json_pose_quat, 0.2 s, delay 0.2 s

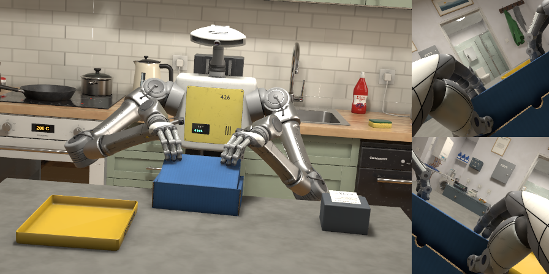R 694 -82 115, 49 32 -81, 81 18 56, 37, tips 14 25 134, 24 78 135, 7 79 135, -11 82 131. L 698 76 110, 54 -36 -76, -73 25 -63, 39, tips 15 -28 134, 25 -83 135, 6 -83 135, -11 -88 132. Base. Camera 2516 91 559, -98 -5 -20, -6 100 6
{"right": {"position": [0.694, -0.082, 0.115], "rotation": [0.106, 0.572, 0.760, 0.289], "gripper": 0.037, "thumb": [0.014, 0.025, 0.134], "index": [0.024, 0.078, 0.135], "middle": [0.007, 0.079, 0.135], "ring": [-0.011, 0.082, 0.131]}, "left": {"position": [0.698, 0.076, 0.110], "rotation": [0.130, -0.525, 0.779, -0.318], "gripper": 0.039, "thumb": [0.015, -0.028, 0.134], "index": [0.025, -0.083, 0.135], "middle": [0.006, -0.083, 0.135], "ring": [-0.011, -0.088, 0.132]}, "base": [0.000, 0.000, 0.000]}

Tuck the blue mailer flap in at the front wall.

{"right": {"position": [0.692, -0.083, 0.108], "rotation": [-0.026, 0.598, 0.778, 0.190], "gripper": 0.036, "thumb": [0.015, 0.026, 0.134], "index": [0.024, 0.077, 0.135], "ring": [-0.011, 0.081, 0.131]}, "left": {"position": [0.695, 0.079, 0.106], "rotation": [-0.034, -0.563, 0.805, -0.184], "gripper": 0.046, "thumb": [0.015, -0.024, 0.134], "index": [0.025, -0.085, 0.135], "middle": [0.006, -0.087, 0.135], "ring": [-0.011, -0.090, 0.132]}}
